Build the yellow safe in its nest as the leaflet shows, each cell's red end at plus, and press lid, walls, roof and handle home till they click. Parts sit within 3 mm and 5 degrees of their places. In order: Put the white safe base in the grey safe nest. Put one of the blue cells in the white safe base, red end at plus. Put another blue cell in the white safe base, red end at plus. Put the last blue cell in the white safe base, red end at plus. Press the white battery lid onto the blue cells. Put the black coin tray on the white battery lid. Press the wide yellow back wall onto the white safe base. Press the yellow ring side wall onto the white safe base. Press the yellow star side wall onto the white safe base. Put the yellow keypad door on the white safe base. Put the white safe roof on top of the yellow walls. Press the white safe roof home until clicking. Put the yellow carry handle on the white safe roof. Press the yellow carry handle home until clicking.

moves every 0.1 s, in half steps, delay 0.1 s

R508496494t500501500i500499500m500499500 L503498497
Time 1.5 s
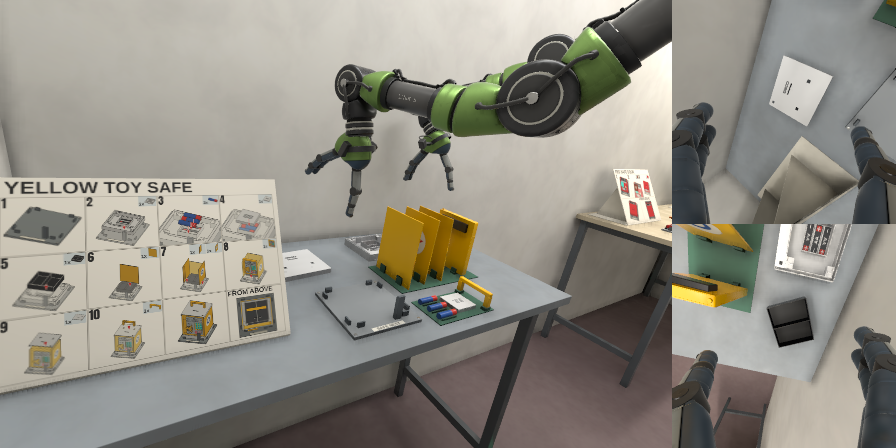C519 R579546515500600500425500566126t500425646i512574647m488574647e630459477 L503546447464588531566548442126t500575645i512426647m488426647e577490383

R506500494503512500500t500509500i500491500m500491500 L493496487501492499500
R503506494506528500500t500512500i500488500m500488500 L477490472503480494500
R501514493508556500500t500511500i500489500m500489500 L452482446507464487500
R500522489511582500500t500510499i500490499m500490499 L429474421511448483500
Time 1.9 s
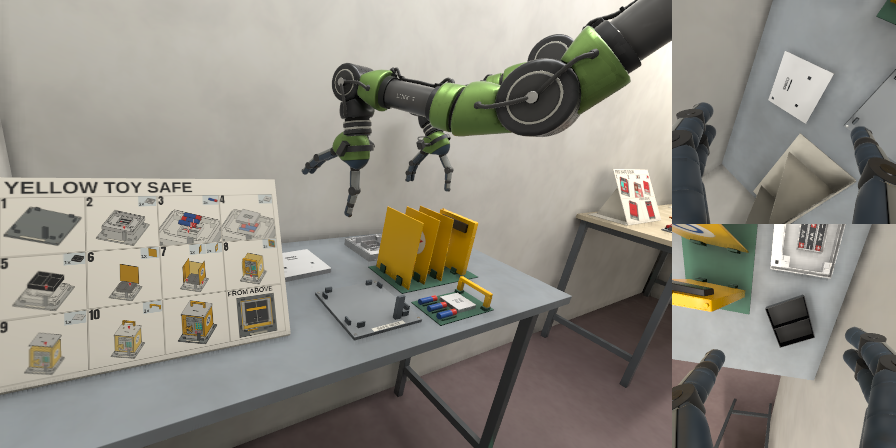C519 R579547515500600502431499572112t500435646i512564647m488564647e630459477 L501545445464588530570547447126t500575645i512426647m488426647e577490382

R506524483510604499500t500511500i500489500m500489500 L413468401517436480500
R513522476506618497500t500511500i500489500m500489500 L405462391520432480500
R527510465501616496500t500512500i500489500m500489500 L410458390523438483500
R541498451497608497500t500505500i500497500m500497500 L420456397524448487500
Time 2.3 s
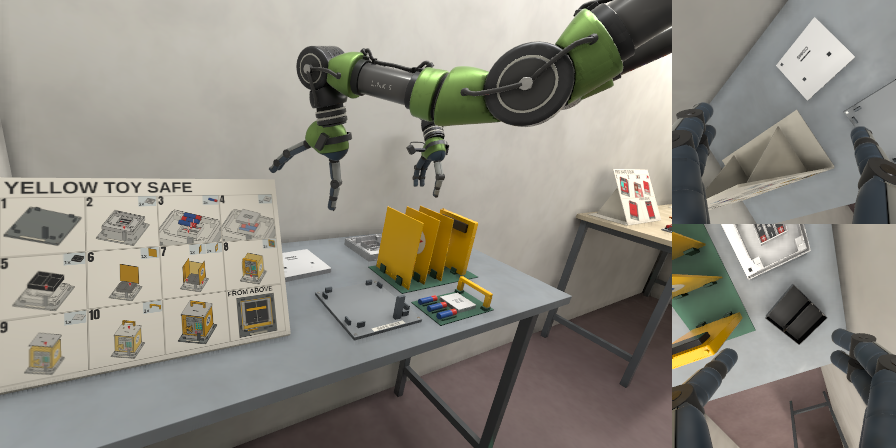C519 R579552513504600506483495598087t500447646i512552647m488552647e638474473 L487540429464590525589542480126t500575645i512426647m488426647e568487376

R554486441497598500500t500501500i500499500m500499500 L429458404524456490500
R565476432499594504500t500505500i500496500m500496500 L437456408527464493500
R574468427500592508500t500519498i500485499m500485499 L439454411528468494500
R574464424499586510500t500503500i500497500m500497500 L446456415528474497500
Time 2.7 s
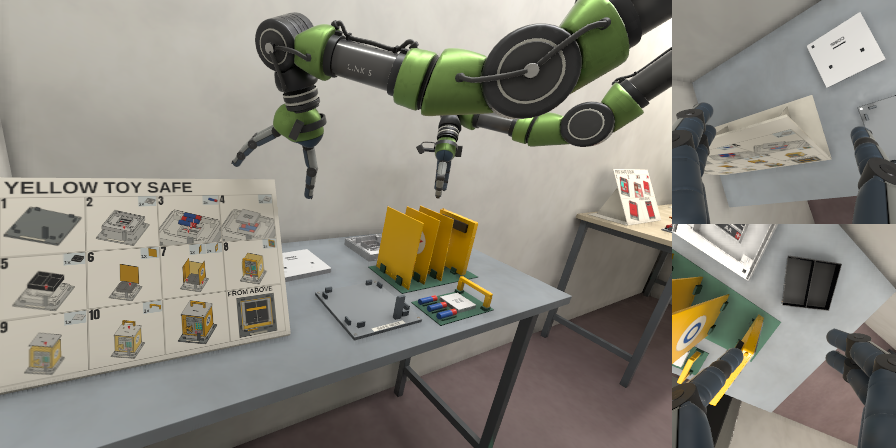C519 R587550503506600502539496592077t500453646i512547647m488547647e654494463 L474533413462588529593537509126t500575645i512426647m488426647e561484366

R565466432499574513500 L455462426525478500500
R550474451499554510500 L470472448520486500500
R528486475 L484484473513492501500
R513494493500514503500 L494492492
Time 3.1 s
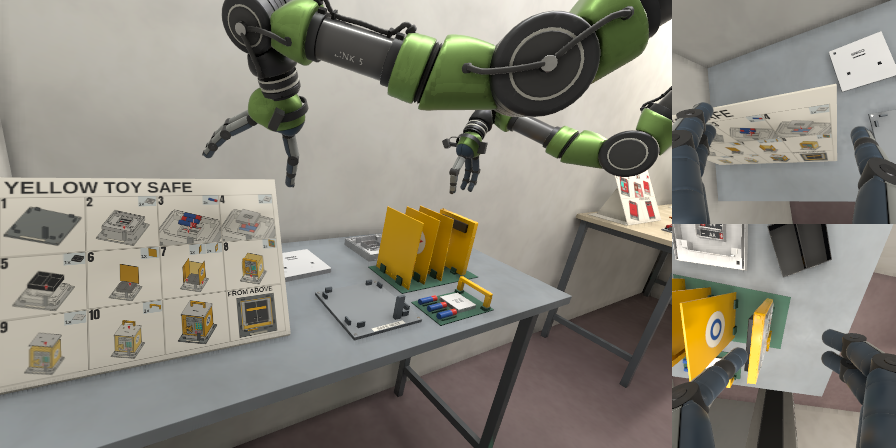C519 R597544492500600500572500569072t500455646i512544647m488544647e671507449 L467528402459584536591534525126t500575645i512426647m488426647e558484358

hold
hold
hold
hold
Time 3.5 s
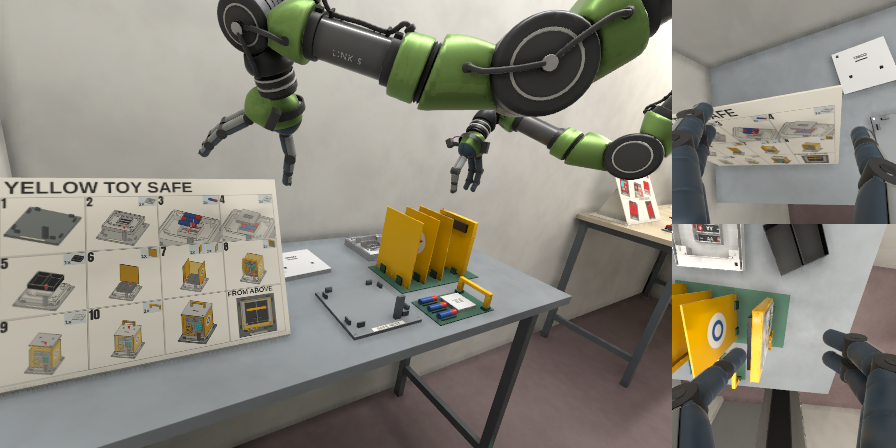C519 R598544493500600500575500566073t500455646i512545647m488545647e673508447 L466527402458583537591534526126t500575645i512426647m488426647e558484356

hold
R504498499 L506496497
R506498497 L507496499
L507496499
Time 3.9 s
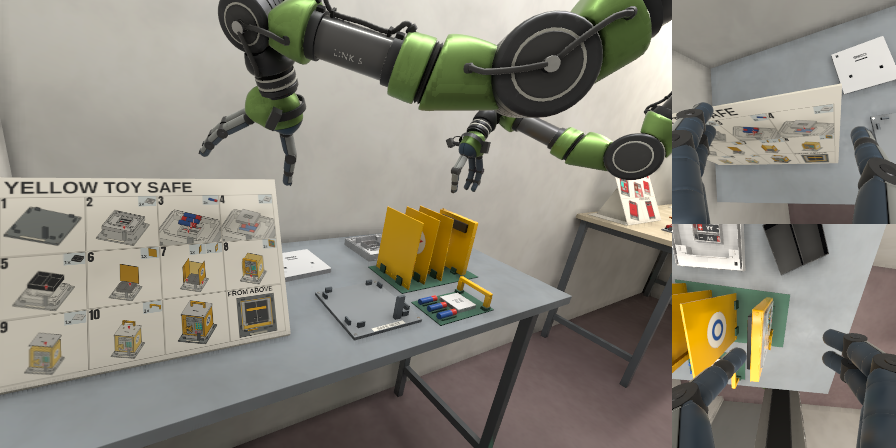C519 R598544492500600500575500566073t500455646i512545647m488545647e674508447 L466527401458583537590534526126t500575645i512426647m488426647e558484356

hold
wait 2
R503492500 L503490500
R503480500e496480504 L503478500e494476503
R503462500e496462504 L503460500e496458501
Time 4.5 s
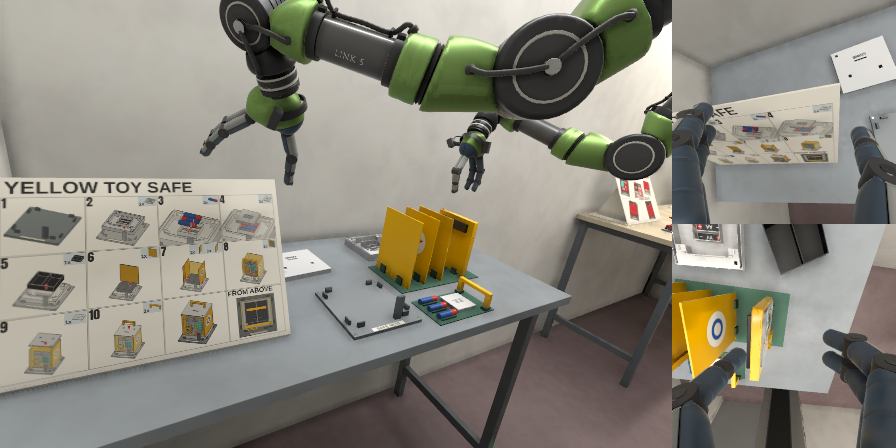C519 R598544492500600500575500566073t500455646i512545647m488545647e674508446 L467527401458583537590534526126t500575645i512426647m488426647e558485356

R503448500e496446504 L503446500e497444503
R503448500e497444503 L504448499e497442503
R504460499e497456503 L504458499e497454503
hold
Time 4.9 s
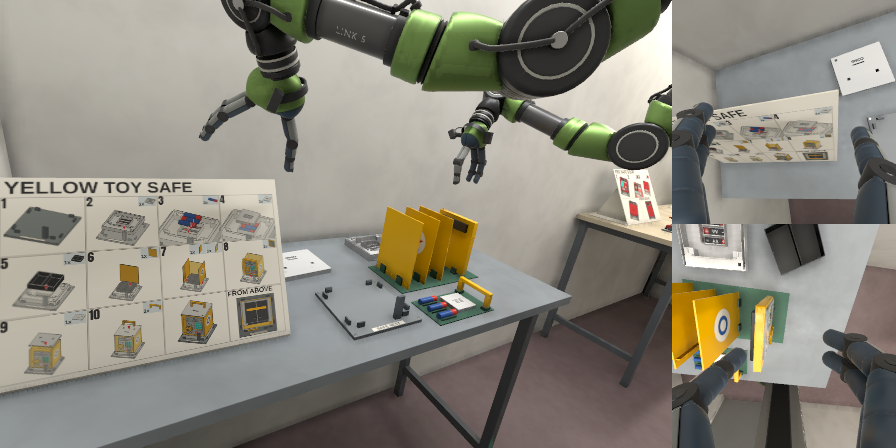C519 R598537492500600500575500566073t500454646i512545647m488545647e674502446 L467520401458583537590534526126t500575645i512426647m488426647e558478356

hold
hold
R501498501
B503503499
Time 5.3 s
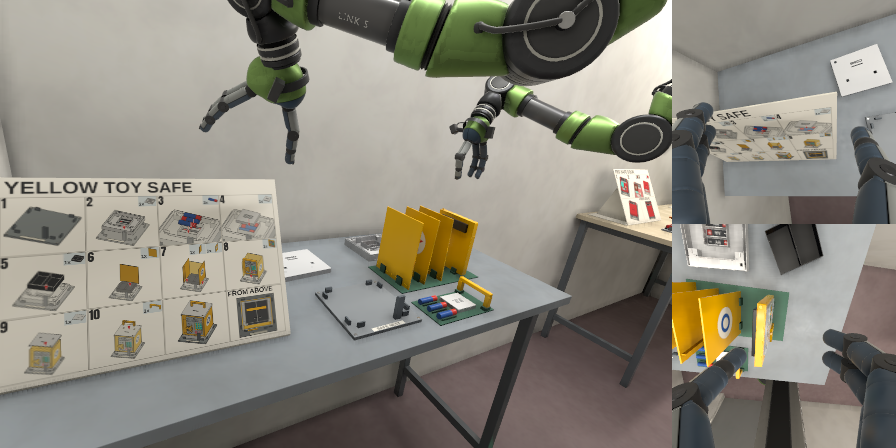C519 R598534492500600500575500566073t500454646i512545647m488545647e674499446 L467517401458583537591534526126t500575645i512426647m488426647e558475356

B509510496
B517520491
L496504499 B525529487
B532536485
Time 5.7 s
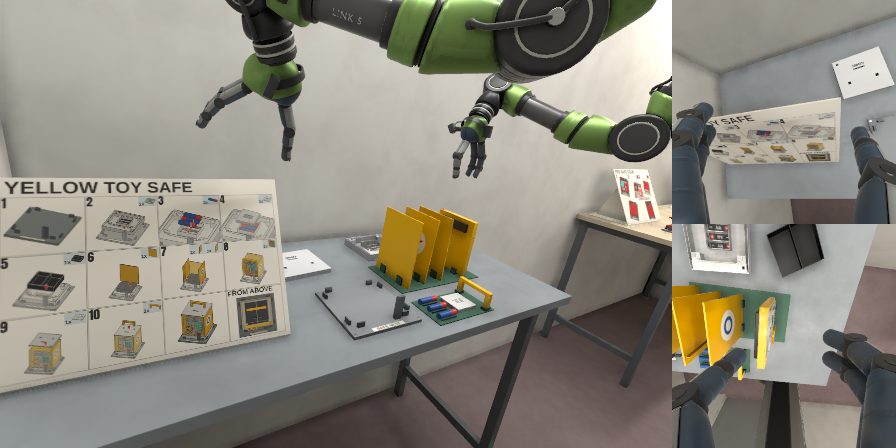C519 R596534493499600500576501566073t500454646i512545647m488545647e669498446 L464516403458583538591534525126t500575645i512426647m488426647e553475357

B538542483
B542547480
B545550478
B546551478
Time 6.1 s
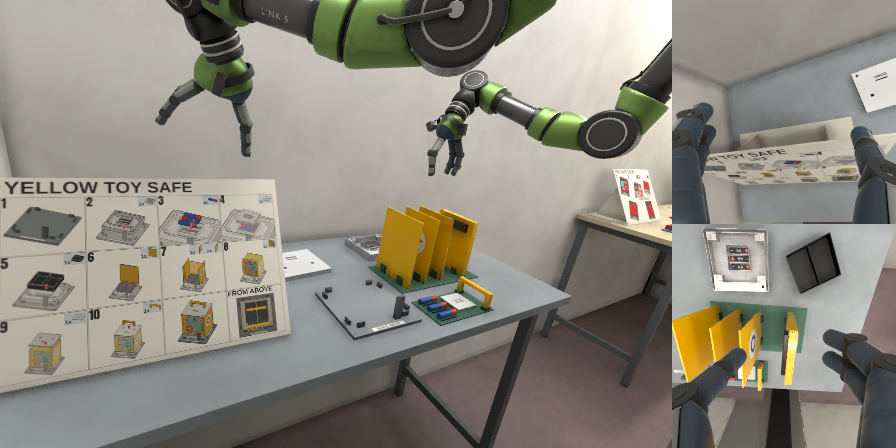C519 R578534494500600500579500562073t500454646i512545647m488545647e651498444 L441517411461583540592534520126t500575645i512426647m488426647e530474361

B546550478
B544548479
B540545481
B535540483
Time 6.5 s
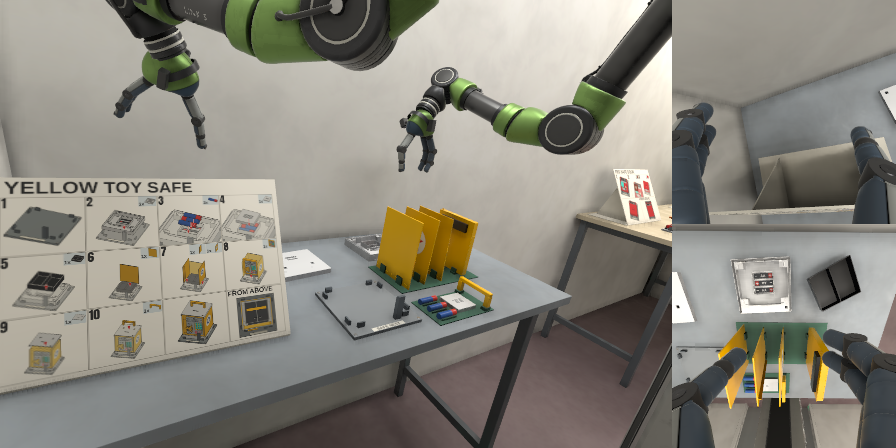C519 R559534497500600500582500557073t500454646i512545647m488545647e628499442 L417517423463583542593534514126t500575645i512426647m488426647e502475367

B529533486
B523525489
B515517493
hold
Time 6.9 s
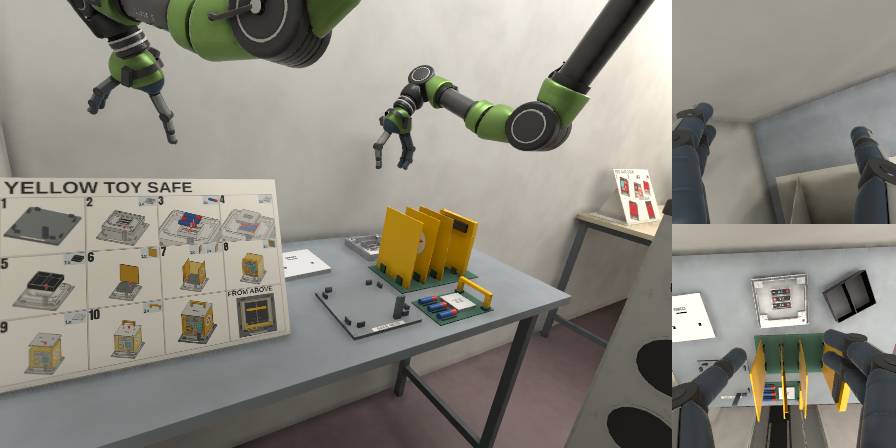C519 R544534499500600500585500553073t500454646i512545647m488545647e612499442 L400518431465583544594534510126t500575645i512426647m488426647e484475372

hold
hold
hold
hold
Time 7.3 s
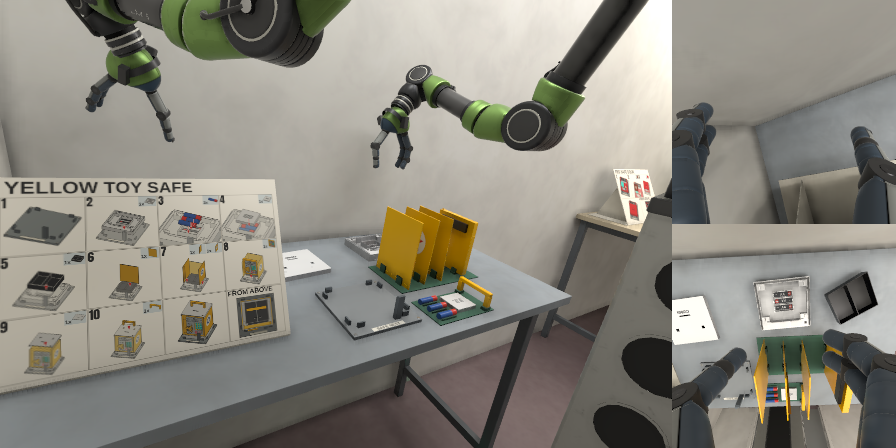C519 R544534500500600500585500553073t500454646i512545647m488545647e610499442 L399516432465583544593534510126t500575645i512426647m488426647e481475373

hold
hold
hold
hold
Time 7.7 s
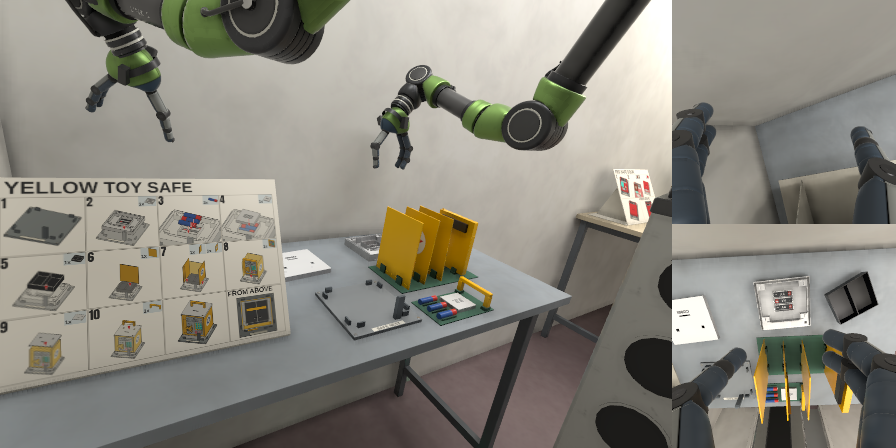C519 R543534500500600500585500553073t500454646i512545647m488545647e610498442 L398517433465583544594534510126t500575645i512426647m488426647e481475373

hold
hold
hold
hold
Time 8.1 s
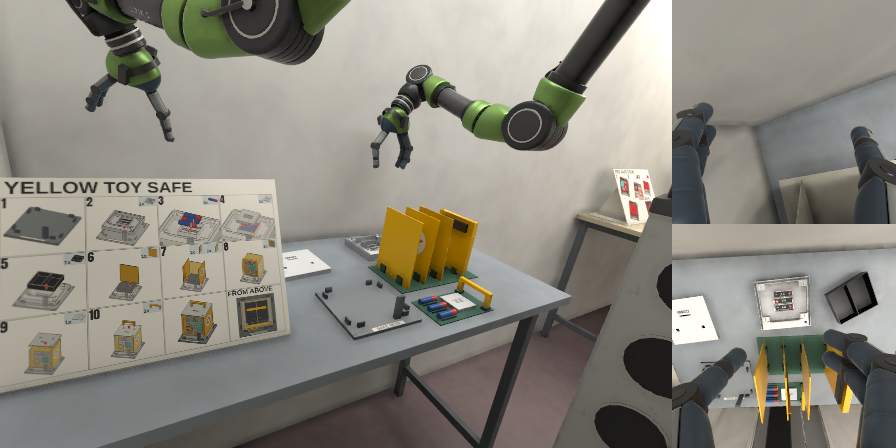C519 R544534500500600500585500553073t500454646i512545647m488545647e610499442 L399517432465583544594534510126t500575645i512426647m488426647e481475373

R500520500498500499500
R500544500
R500578503496498499500
R499604504494498498500
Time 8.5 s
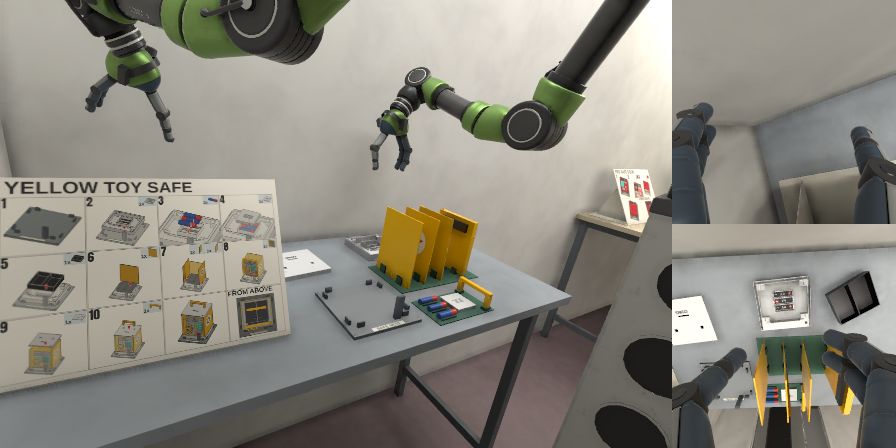C519 R543537500500600500585500553073t500454646i512545647m488545647e610499442 L398517433465583544594534510126t500575645i512426647m488426647e481475373

R499628504
R498640503497500500500
R499646502
R499646502503500502500
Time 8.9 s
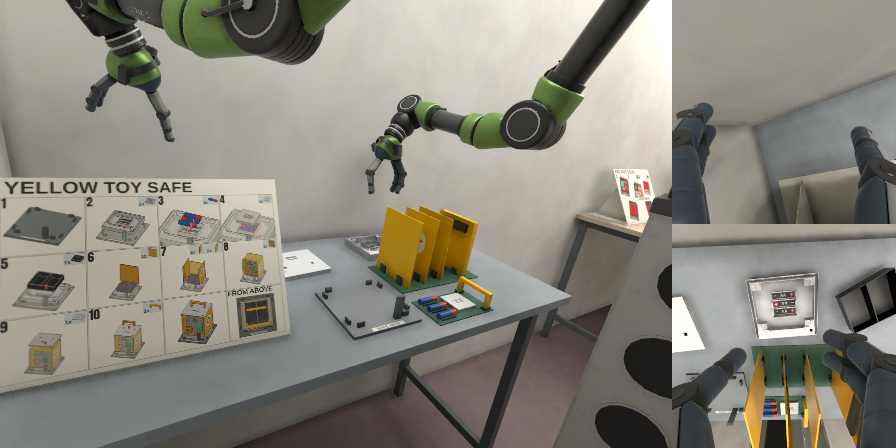C519 R543556501501600496585501553073t500454646i512545647m488545647e609498443 L398517432465583544594534510126t500575645i512426647m488426647e481475373

R502642501506500502500
R503634500508500503500
R503612500
R502586497
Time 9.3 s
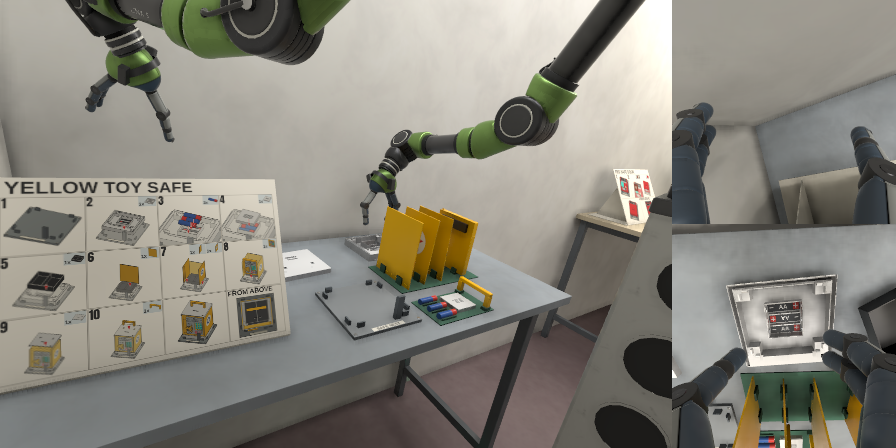C519 R542581501501600498585500553073t500454646i512545647m488545647e607496446 L398517432465583544594534510126t500575645i512426647m488426647e481475373

R501550498504500501500
hold
hold
hold
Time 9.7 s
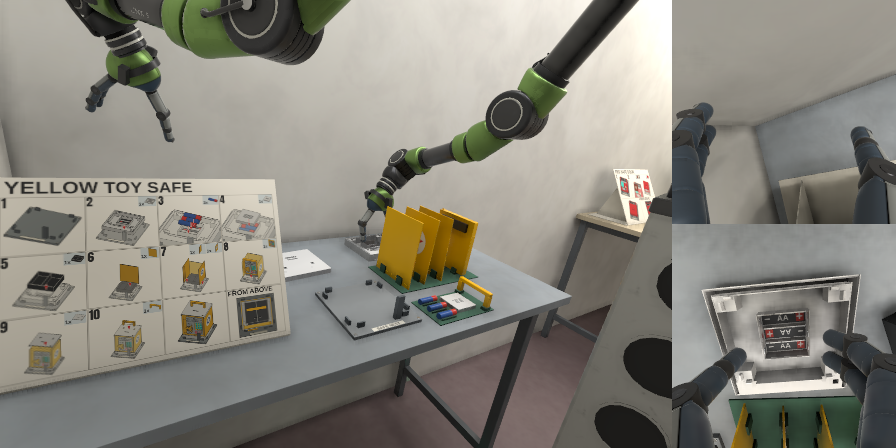C519 R542592501500600500584500553073t500454646i512545647m488545647e603494450 L398517433465583544594534510126t500575645i512426647m488426647e481475373

hold
R506512499t500504500i500495500m500495500
R504526501499502502500
R506536502t500504500
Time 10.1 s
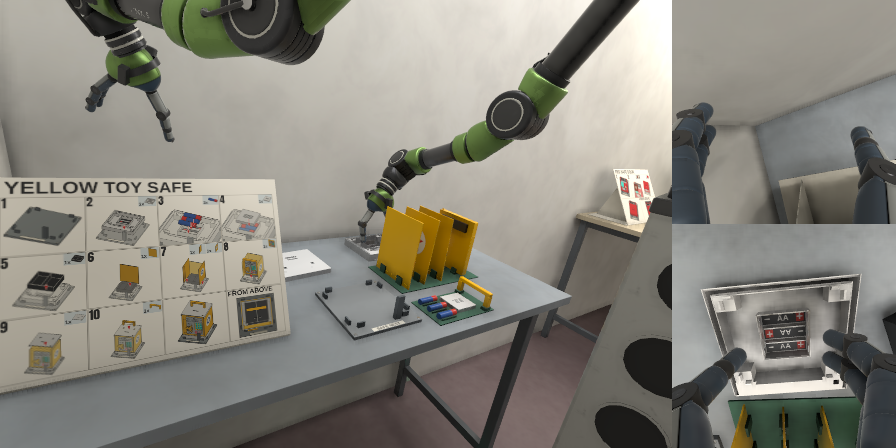C519 R542592501500600500584500554073t500455646i512544647m488544647e603494450 L398517432465583544594534510126t500575645i512426647m488426647e481475373

R504534501t500505500i500495500m500495500
R506524499t500505500i500495500m500495500
Rt500505500i500495500m500495500
Rt500505500i500495500m500495500
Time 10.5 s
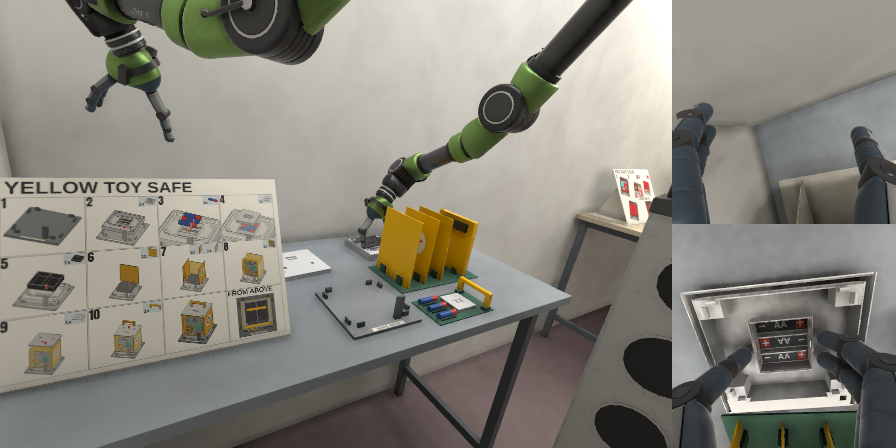C519 R543599501500600500585500553061t500461646i512538647m488538647e600490455 L398517433465583544594534510126t500575645i512426647m488426647e481475373

Rt500505500i500495500m500495500
Rt500501500i500495500m500495500
Ri500495500m500495500
Rt500502500i500499500m500499500
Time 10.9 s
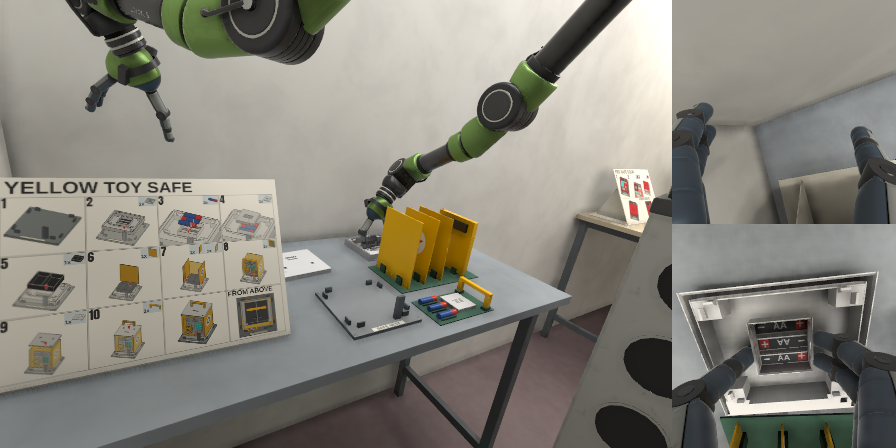C519 R543599501500600500585500553053t500463646i512533647m488534647e599490456 L398517432465583544594534510126t500575645i512426647m488426647e481475373

Rt500508498i500496499m500496499
Rt500515496i500492498m500491498
Rt500518496i500488498m500488498
Rt500516496i500488498
Rm500488498
R504490498
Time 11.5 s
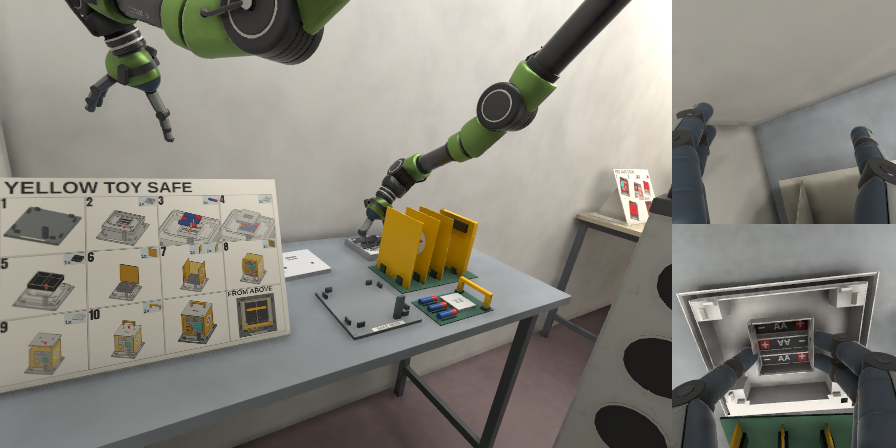C519 R543599501500600500585500553050t500466645i512533646m488533646e599490456 L398517432465583544594534510126t500575645i512426647m488426647e481475373

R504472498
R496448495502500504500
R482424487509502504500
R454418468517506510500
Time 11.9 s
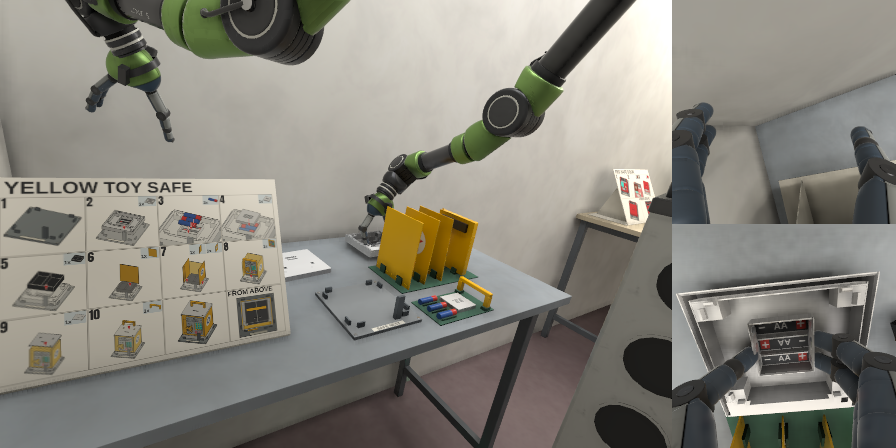C519 R542594501499600501585500553050t500466645i512533646m488533646e602493452 L398517433465583544594534510126t500575645i512426647m488426647e481475373

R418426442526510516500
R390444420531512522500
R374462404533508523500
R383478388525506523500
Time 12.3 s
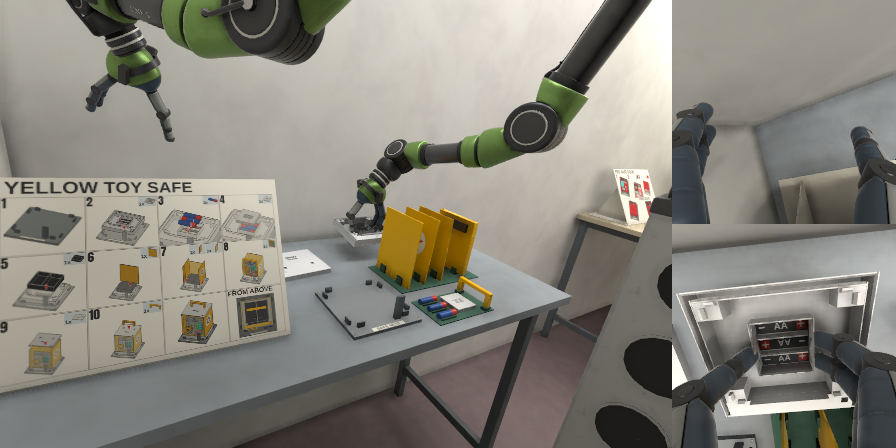C519 R528583492491598515588500548050t500466645i512533646m488534646e608499437 L398517432465583544594534510126t500575645i512426647m488426647e481475373

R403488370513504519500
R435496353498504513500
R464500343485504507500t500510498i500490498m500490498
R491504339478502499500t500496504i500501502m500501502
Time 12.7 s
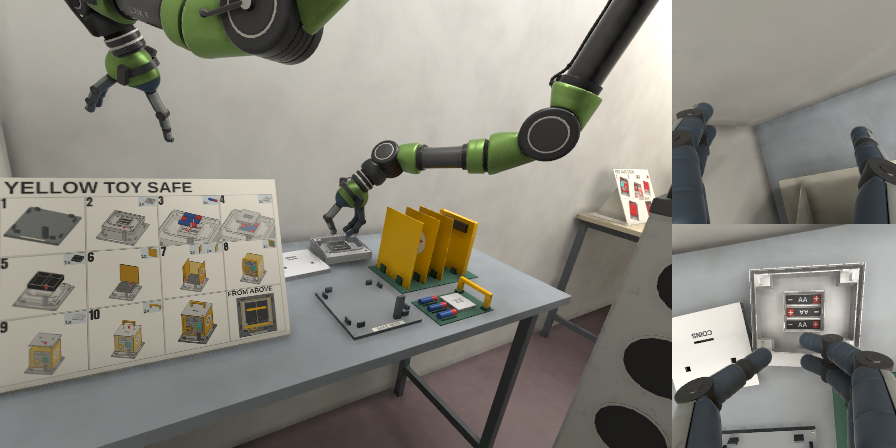C519 R512581467483596521589506545023t500481641i512521644m488521644e611502425 L398517432465583544594534510126t500575645i512426647m488426647e481475373

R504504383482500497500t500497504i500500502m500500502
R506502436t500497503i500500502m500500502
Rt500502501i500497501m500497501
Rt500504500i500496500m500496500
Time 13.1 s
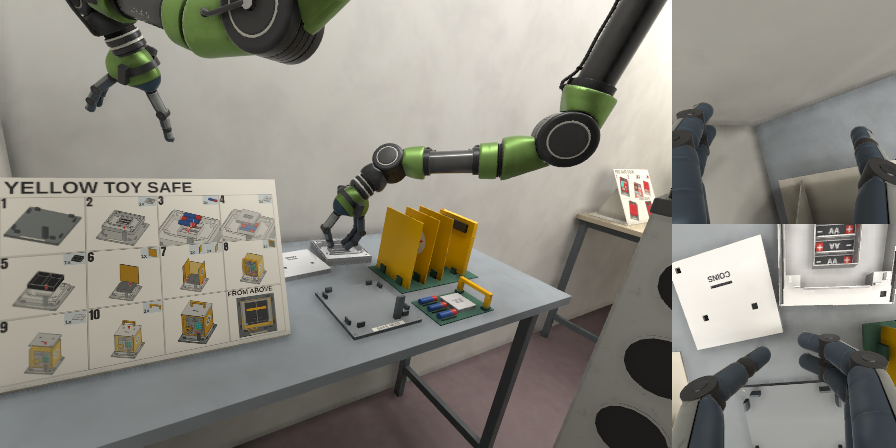C519 R512581452484598515589508545025t500479645i512521646m488521646e614503422 L398517432465583544594534510126t500575645i512426647m488426647e481475373

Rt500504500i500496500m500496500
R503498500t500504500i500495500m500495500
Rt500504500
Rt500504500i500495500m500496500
